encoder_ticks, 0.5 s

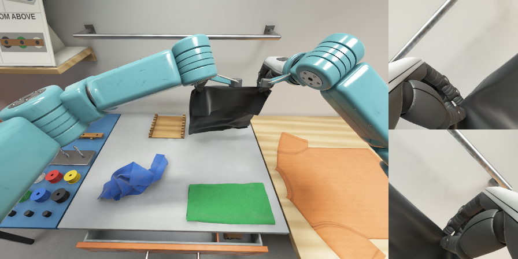R joints 73 41 -43 115 31 -88 48, 615 -215 1047, 38 0 -93, 93 -1 38, 0, tips 16 42 123, 20 55 125, 4 53 124. L joints 95 9 -73 94 27 -93 72, 618 -17 1046, 37 0 -93, -93 1 -37, 0, tips 15 -42 123, 22 -55 125, 4 -55 124. Torso joints 236. Base. Head 0 45. Camera 181 0 1292, 71 0 -71, 0 -100 0
2880,2515,1563,3357,2400,1051,2596,0,16,42,123,20,55,125,4,53,124,3134,2154,1218,3121,2359,993,2871,0,15,-42,123,22,-55,125,4,-55,124,236,0,0,2048,2049,2559

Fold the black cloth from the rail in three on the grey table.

2880,2512,1561,3349,2398,1056,2594,0,17,54,119,20,46,122,4,51,123,3132,2153,1217,3114,2359,1000,2869,0,17,-52,119,21,-47,121,4,-52,123,236,-89,-6,2048,2050,2559
